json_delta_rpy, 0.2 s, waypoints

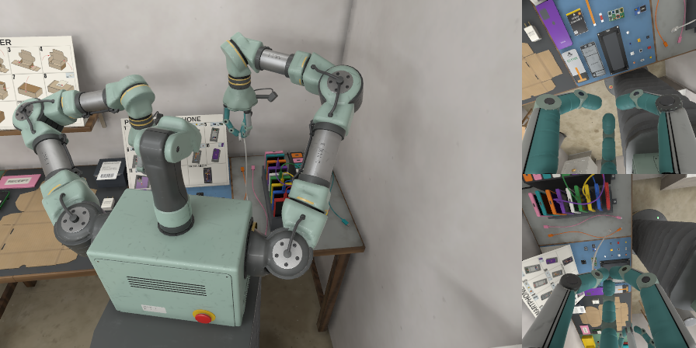R 445 -53 439, 0 0 -100, -92 38 0, 5, tips 0 -9 147, 10 4 146, -10 6 147. L 339 191 359, 0 -1 -100, 42 -91 1, 22, tips 0 19 133, 17 -10 132, -16 -10 132. Base. Camera -381 -205 1002, 75 8 -66, 12 -99 2

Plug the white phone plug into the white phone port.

{"right": {"position": {"x": -13.6, "y": -3.9, "z": -2.1}, "rotation": {"roll": -0.1, "pitch": 0.0, "yaw": -11.5}, "grip": 0.01, "thumb": {"thumb_x": 0.0, "thumb_y": 0.2, "thumb_z": -0.1}, "index": {"index_x": -2.1, "index_y": 0.7, "index_z": -0.5}, "middle": {"middle_x": 3.8, "middle_y": -1.7, "middle_z": -1.6}}, "left": {"position": {"x": -0.1, "y": -0.1, "z": 0.0}, "thumb": {"thumb_x": 0.0, "thumb_y": -0.2, "thumb_z": 0.0}, "index": {"index_x": 0.1, "index_y": -0.1, "index_z": -0.1}, "middle": {"middle_x": -0.1, "middle_y": 0.0, "middle_z": -0.1}}}
